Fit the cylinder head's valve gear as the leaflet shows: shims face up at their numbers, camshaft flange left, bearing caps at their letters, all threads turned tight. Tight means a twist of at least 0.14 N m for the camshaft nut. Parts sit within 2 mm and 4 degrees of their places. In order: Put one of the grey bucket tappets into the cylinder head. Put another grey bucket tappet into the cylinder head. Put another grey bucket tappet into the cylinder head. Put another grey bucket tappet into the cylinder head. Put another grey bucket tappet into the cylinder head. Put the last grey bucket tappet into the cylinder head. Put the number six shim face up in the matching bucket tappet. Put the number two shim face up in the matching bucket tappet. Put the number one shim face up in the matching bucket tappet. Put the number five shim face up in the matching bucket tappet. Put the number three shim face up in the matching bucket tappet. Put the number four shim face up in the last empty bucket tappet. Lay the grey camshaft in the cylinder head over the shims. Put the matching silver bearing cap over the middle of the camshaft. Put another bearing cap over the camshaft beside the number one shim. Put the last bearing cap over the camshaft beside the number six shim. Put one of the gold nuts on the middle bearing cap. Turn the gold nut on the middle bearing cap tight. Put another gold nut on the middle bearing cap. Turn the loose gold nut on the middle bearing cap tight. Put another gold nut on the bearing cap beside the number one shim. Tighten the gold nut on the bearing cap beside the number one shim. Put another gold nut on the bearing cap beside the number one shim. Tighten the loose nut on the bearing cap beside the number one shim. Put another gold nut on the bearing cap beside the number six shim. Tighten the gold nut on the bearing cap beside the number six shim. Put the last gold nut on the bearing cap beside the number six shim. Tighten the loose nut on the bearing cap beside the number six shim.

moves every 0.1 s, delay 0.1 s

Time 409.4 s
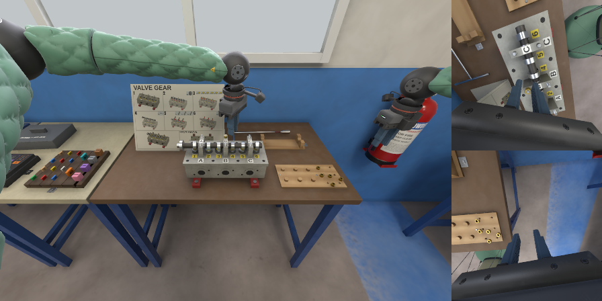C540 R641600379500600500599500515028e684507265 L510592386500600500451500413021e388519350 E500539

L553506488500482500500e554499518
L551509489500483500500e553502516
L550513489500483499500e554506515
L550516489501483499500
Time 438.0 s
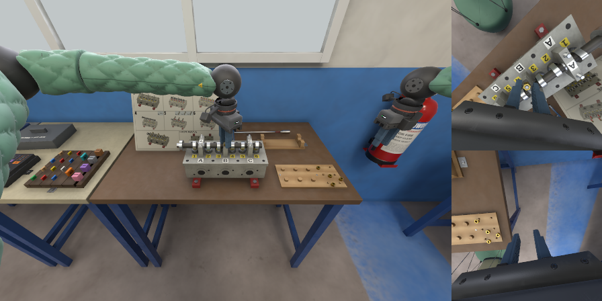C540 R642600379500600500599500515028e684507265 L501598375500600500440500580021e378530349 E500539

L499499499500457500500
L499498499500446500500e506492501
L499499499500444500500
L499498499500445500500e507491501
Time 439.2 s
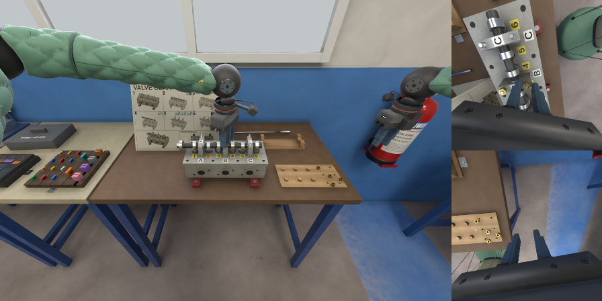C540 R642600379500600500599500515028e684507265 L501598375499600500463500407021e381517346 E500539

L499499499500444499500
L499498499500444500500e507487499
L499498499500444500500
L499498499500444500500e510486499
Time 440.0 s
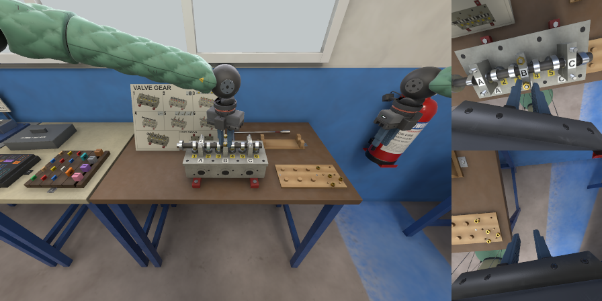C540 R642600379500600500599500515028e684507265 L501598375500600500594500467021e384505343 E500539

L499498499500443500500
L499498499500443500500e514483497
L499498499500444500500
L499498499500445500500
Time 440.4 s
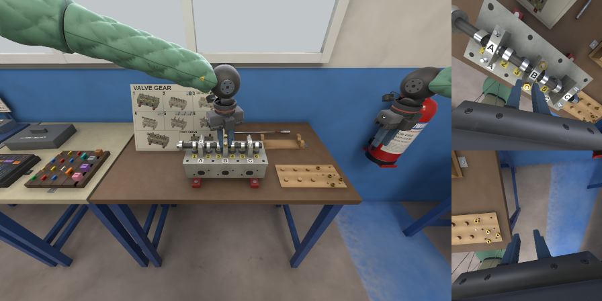C540 R642600379500600500599500515028e684507265 L501598375500600500589500546021e388496340 E500539

L499499499500447500500e517482497
L499499499500467500500
L499498499500488500500
hold
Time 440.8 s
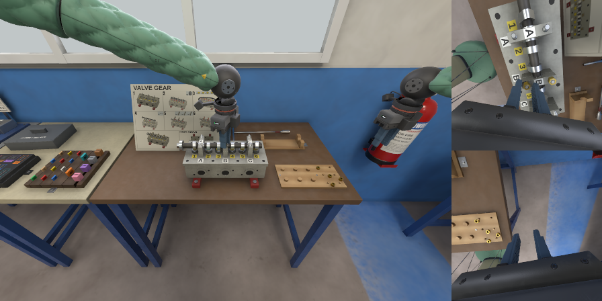C540 R641600379500600500599500515028e684507265 L501598375500600500541500591021e392488338 E500539

L499498499500500500479
hold
hold
hold
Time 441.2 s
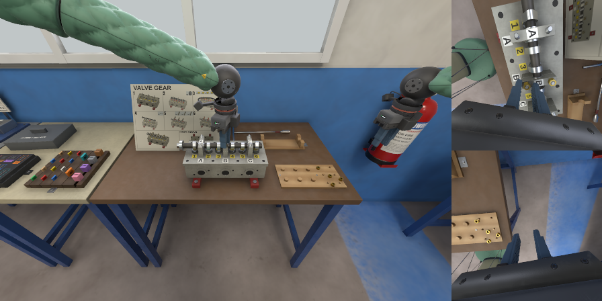C540 R641600379500600500599500515028e684507265 L501598375500600500539500592021e393488337 E500539

L499499499
hold
L499499499500504500500
L499499499500523500500
L499499499500543500500
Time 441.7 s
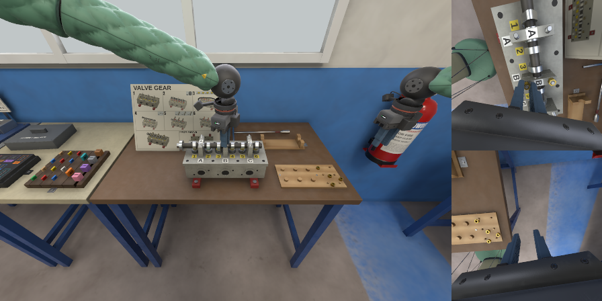C540 R641600379500600500599500515028e684507265 L501598375500600500541500591012e392488338 E500539

L499499499500554500500
L499499499500556499500e493525511
L499499499500556499500
L499499499500556499500
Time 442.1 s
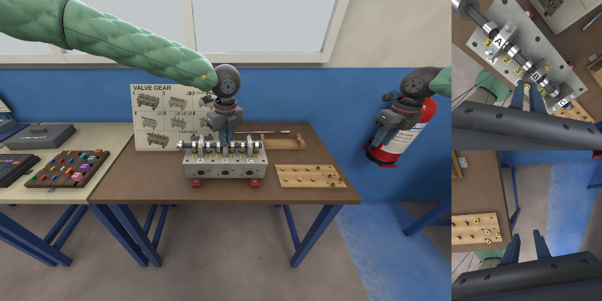C540 R641600379500600500599500515028e684507265 L501598375500600500590500544012e388496340 E500539

L499499499500557500500e495524510
L499499499500556500500
L499499499500555499500e497521508
L499499499500556499500
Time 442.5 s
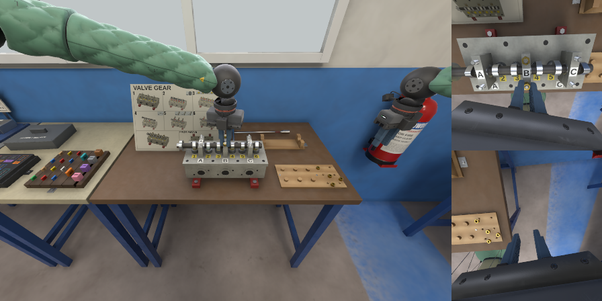C540 R641600379500600500599500515028e684507265 L501598375500600500594500465012e384505343 E500539

L499499499500556500500
L499499499500556500500e499520508
L499499499500556500500
L499499499500556499500e500517506
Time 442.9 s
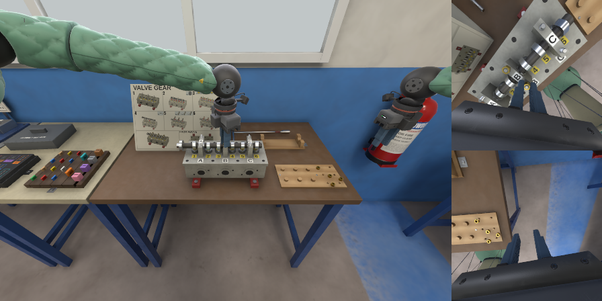C540 R641600379500600500599500515028e684507265 L501598375500600500539500408012e382512345 E500539

L499499499500556499500
L499499499500556500500
L499499499500556500500e501516506
L499499499500556500500
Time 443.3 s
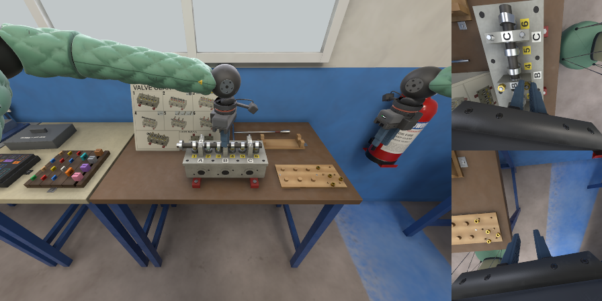C540 R641600379500600500599500515028e684507265 L501598375500600500460500408012e380518346 E500539

L499499499500556500500e503514506
L499499499500556500500
L499499499500555500500
L499499499500555500500e502514505
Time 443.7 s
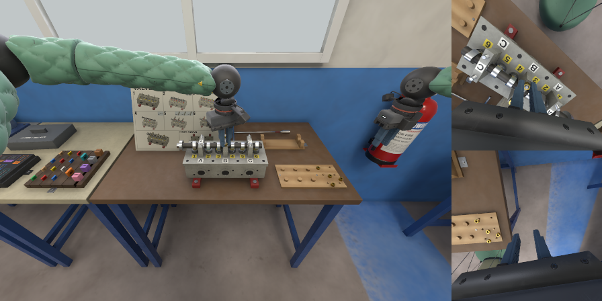C540 R641600379500600500599500515028e684507265 L501598375500600500406500466012e379523347 E500539

L499499499500557500500
L499499499500553500500e502511504
L499499499500535500500
hold
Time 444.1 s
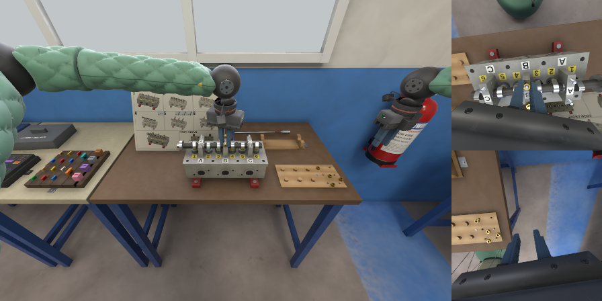C540 R642600379500600500599500515028e684507265 L501598375500600500409500541014e378528348 E500539

hold
hold
R499494499
R499490499
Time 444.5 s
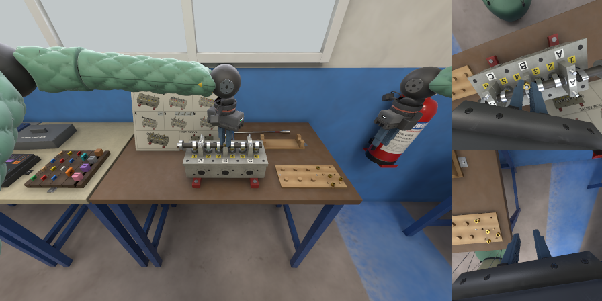C540 R642600379500600500599500515028e684507265 L501598375500600500415500552014e378528348 E500539

R499495498
R499502498
R499504499
R499501499
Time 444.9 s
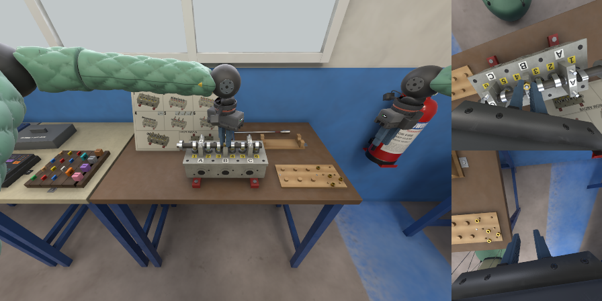C540 R641600379500600500599500515028e684507265 L501598375500600500415500552014e378528348 E500539

hold
L499499499500501500510
L499499499500501500507
hold
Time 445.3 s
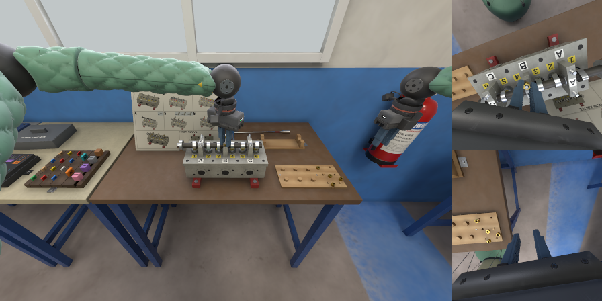C540 R641600379500600500599500515028e684507265 L501598375500600500415500552014e378528348 E500539

hold
L499499499500496500500
L499499499500477500500
L499498499500456500500e505494501
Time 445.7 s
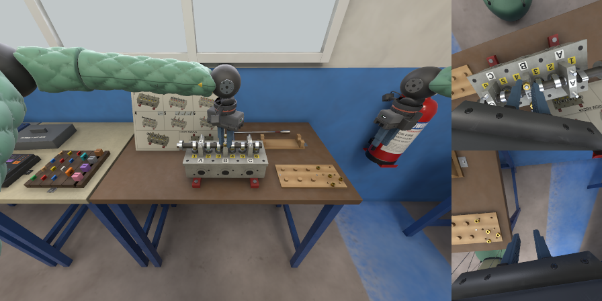C540 R641600379500600500599500515028e684507265 L501598375500600500412500548021e378528348 E500539

L499498498501444500500
L499498498501443500500e505490500
L499499499500442500500
L500497500500445499500e507492501
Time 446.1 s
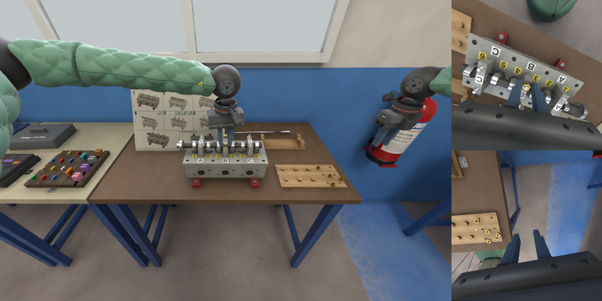C540 R641600379500600500599500515028e684507265 L501598375500600500404500472021e379524348 E500539

L502489499500465499500
L506481498500484500500
L520484497500491500500
L536491497500488500500e538491515
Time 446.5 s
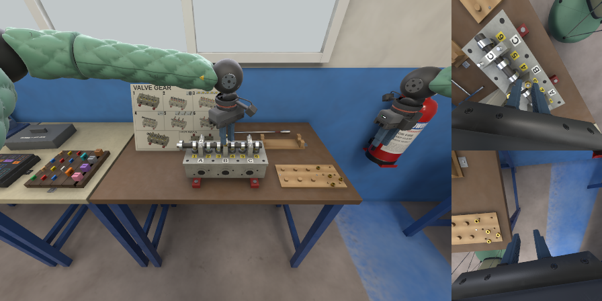C540 R641600379500600500599500515028e684507265 L504594375500600500426500433021e381519347 E500539

L548497496500484500500e550492519
L554500496500482500500e556496520
L555506495500482500500e558500519
L554509495501482499500e558502517
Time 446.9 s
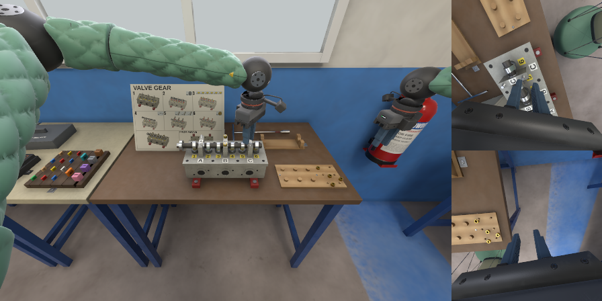C540 R641601379500600500599500515028e684507265 L524593374499600499443499418021e398515353 E500539

L553513495501482499500e558505515
L554516495500482499500e560508514
L553518495500482500500
L553518496501483499500
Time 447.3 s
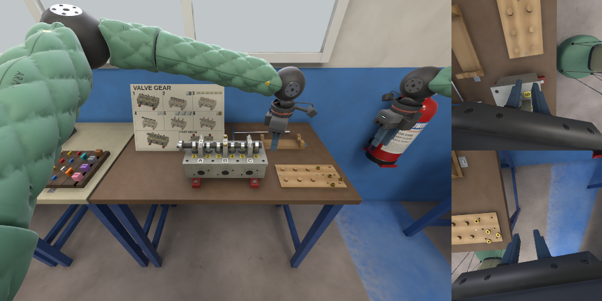C540 R641600379500600500599500515028e683507265 L547600372500600499467499406021e421515359 E500539

L553519496501483499500
L552519496500483499500
L551518495500482500500
L552518495501482500500e560514498
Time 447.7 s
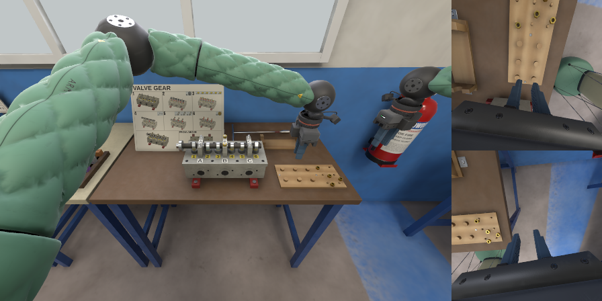C540 R641601379500600500599500515028e683507265 L569608371500600499491499400021e444519362 E500539

L553519495501482499500e561516496
L553519496501483499500e560519494
L551518496500483499500
L547517496501484499500
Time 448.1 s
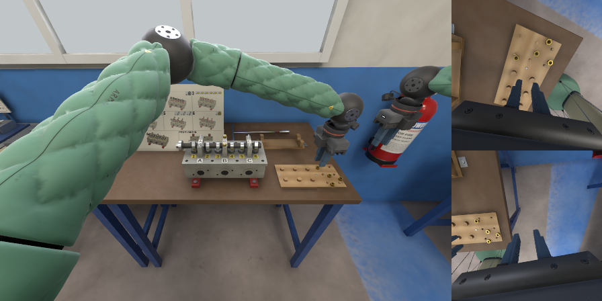C540 R641600379500600500599500515028e683506265 L591617369500600500517500401021e466524360 E500539

L532517498501489499500
L516516498501495500500
L504510500500498500500
hold
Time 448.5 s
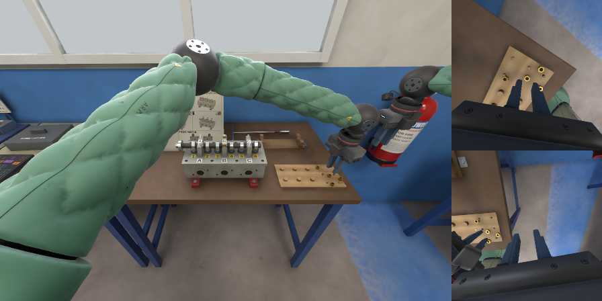C540 R640600379500600500599500515028e682506265 L603624368499600500530500405021e481530358 E500539

L499499500
hold
hold
hold
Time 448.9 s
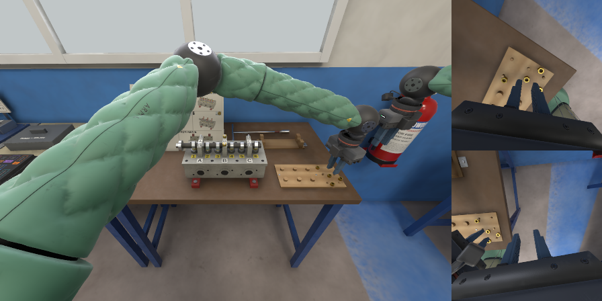C540 R640600379500600500599500515028e682506265 L603625369500600500531500405021e482530358 E500539

hold
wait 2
R499494499
R499491499 L499498499500496500500
R499495499 L499498499500477500500
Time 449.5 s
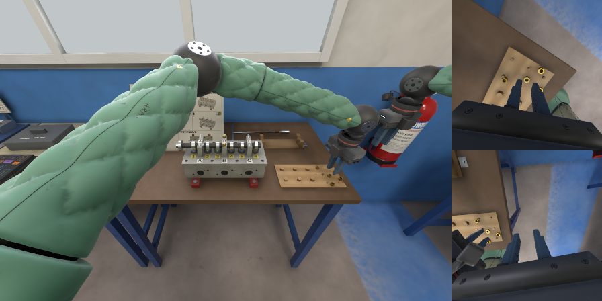C540 R640600379500600500599500515028e682506265 L603625369500600500530500405021e482531358 E500539

R499502498 L499498499501456500500
R500504498 L499498499501444500500
L499498499500442500500e512490493
R499499499 L499499499500443499500
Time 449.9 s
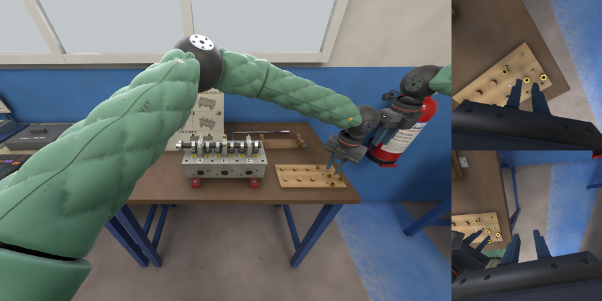C540 R640600379500600500599500515028e683506265 L603624369500600500575500434021e484526356 E500539

L499497499500444500500
L499497499500459500500
L499496499500475500500
L498496499500481500500
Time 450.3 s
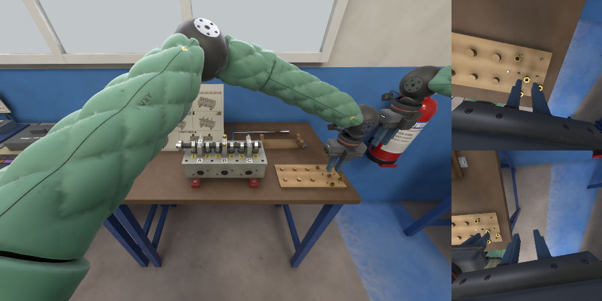C540 R640600379500600500599500515028e682506265 L603624369500600500600500501021e486520353 E500539

L498495500500482500500
L499495500500482500500
L499496499500482500500
L499496499500482500500e505507500
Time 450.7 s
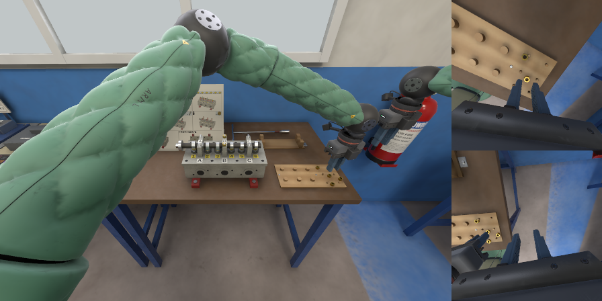C540 R640600379500600500599500515028e682506265 L603623369500600500596500528021e487517352 E500539

L498496499500482500500e502514504
L498496500500482500500e502514504
L498496499500482500500
L499496499501482500500
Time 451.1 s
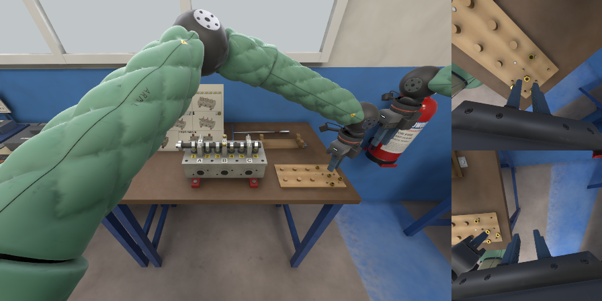C540 R640600379500600500599500515028e682506265 L602622369500600500585500552021e486517353 E500539

L499497499501482500500
L499502499500486500500
L499507499500491500500
L499507499500496500500
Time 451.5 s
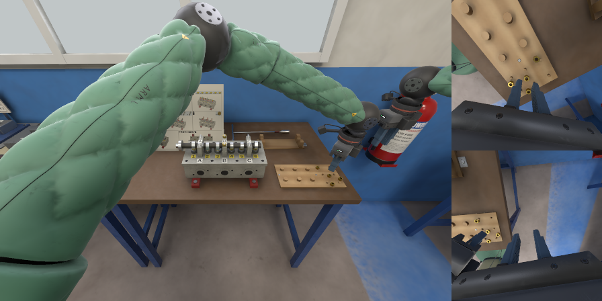C540 R640600379500600500599500515028e682506265 L602622369500600500570500571021e487515351 E500539

L499502499
L499499499
hold
hold
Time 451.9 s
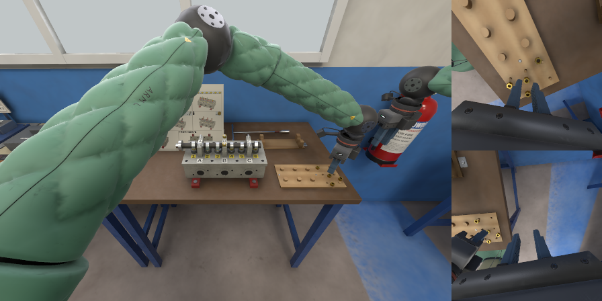C540 R640600379500600500599500515028e682506265 L602625369500600500567500574021e488515351 E500539

L499506499e503522506
L499514499e501533510
L499519500e503534509
L499516500e506523504
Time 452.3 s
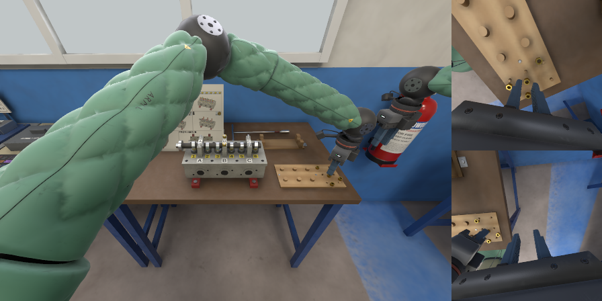C540 R640600379500600500599500515028e682506265 L602628369500600500567500574021e487520354 E500539

L499509499
L499502498
hold
L499499499500500500479
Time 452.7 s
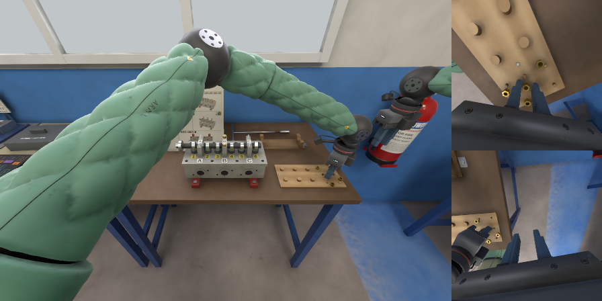C540 R640601379500600500599500515028e682506265 L602633369500600500567500574021e487524354 E500539

hold
R499498499
hold
hold
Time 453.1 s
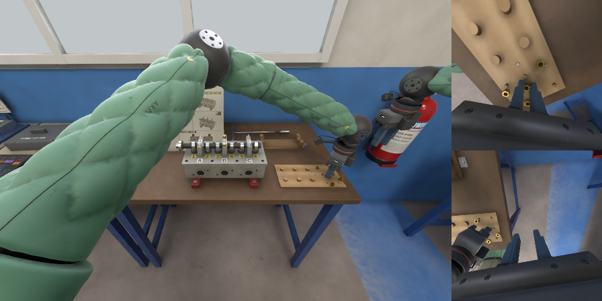C540 R640600379500600500599500515028e682506265 L603633369500600500567500574012e487525354 E500539

hold
R499493499 L495489499
R499491499 L488480500
R499495498 L473475504500499499500
R498502498 L459475505
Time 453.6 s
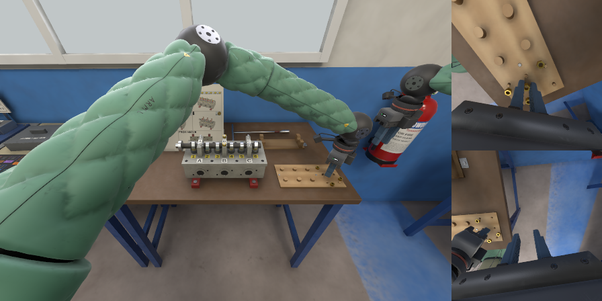C540 R640599379500600500599500515028e682506265 L600629369500600500567500574012e485522354 E500539

R498504499 L450474507500498500500
L449474507
L447474507
L448474506499499500500
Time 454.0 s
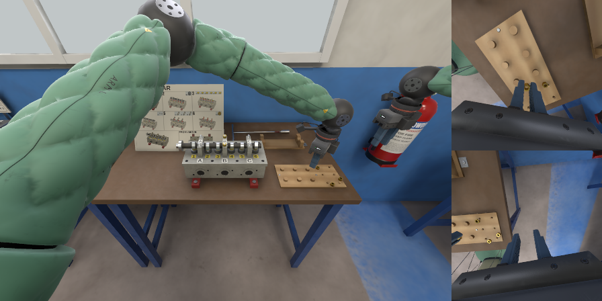C540 R640600379500600500599500515028e683506265 L582619372500600501566499575012e466511356 E500539

L447473507
L448474507500499501500
L447474507500499501500
L448474507
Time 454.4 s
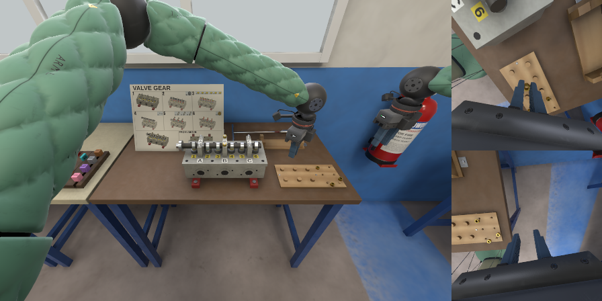C540 R641600379500600500599500515028e683507265 L561609375501600500565499576012e445503356 E500539

L448474507499499500500
L448475507500498500500
L447477507
L445479507500499501500e456493488
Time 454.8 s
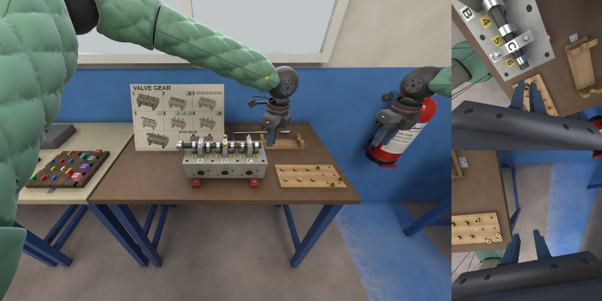C540 R641600379500600500599500515028e683507265 L540599378501600500564499577012e424497352 E500539

L444484507499499501500e457497488
L443488508
L444492508500498500500
L442494508
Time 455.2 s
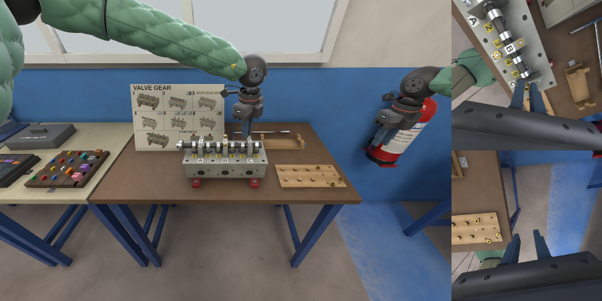C540 R641600379500600500599500515028e684507265 L517592382500600500563500578012e403493345 E500539

L442495508
L443495507500499501500e460506484
L446495507e463505483
L451496506500499500500e467507485
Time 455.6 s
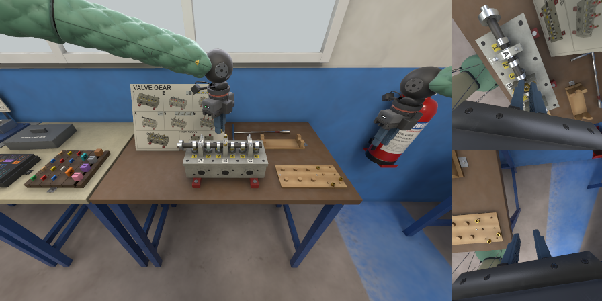C540 R641600379500600500599500515028e684507265 L494590385500600500561500579012e383495337 E500539

L465503504500499500500e479510492
L481508502
L493508501
L498503500
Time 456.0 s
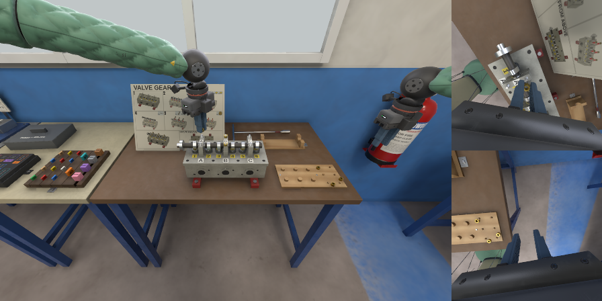C540 R642600379500600500599500515028e684507265 L479592387501600500560500580012e372497331 E500539

hold
hold
hold
hold
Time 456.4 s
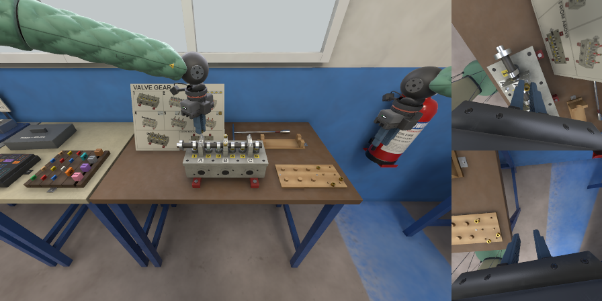C540 R642600379500600500599500515028e684507265 L478593387500600500560500580012e371498331 E500539

hold
hold
hold
L499504499
L498508499
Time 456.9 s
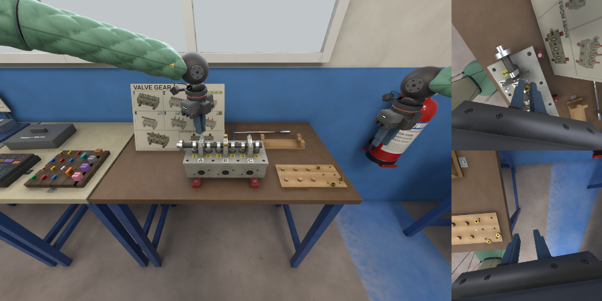C540 R642600379500600500599500515028e684507265 L479593388500600500560500580012e371498331 E500539

L498510499
L499508499
L500505499
L499501499500504500500
